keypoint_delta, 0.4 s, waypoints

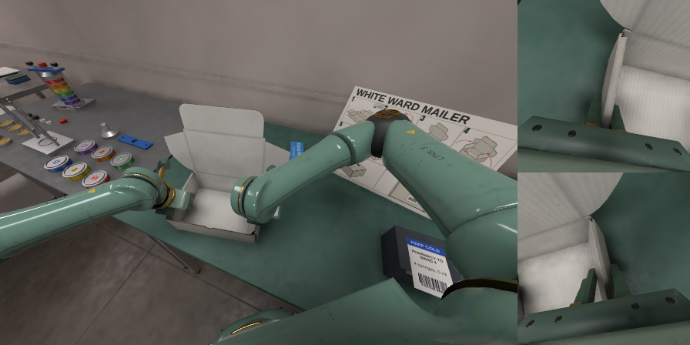R 0 453 261, 2 91 41, 98 7 -21, 27. L -231 475 300, 8 90 42, 98 0 -19, 9. Base. Head -16 48. Camera 503, 0 74 67, 100 0 0

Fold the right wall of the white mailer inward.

R496522500524504497516496499 L499503500498499500507499499 B500500500 E501500
